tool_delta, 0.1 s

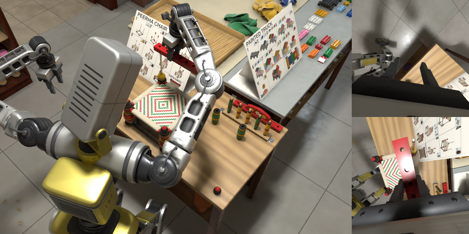R -8 828 972, -14 98 11, 66 1 75, 32. L -501 957 928, 0 100 0, 27 0 96, 54. Base. Camera 1899, 0 78 62, 100 0 0

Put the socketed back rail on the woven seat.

R518522499499500500490 L500500500500500500500 B500500500
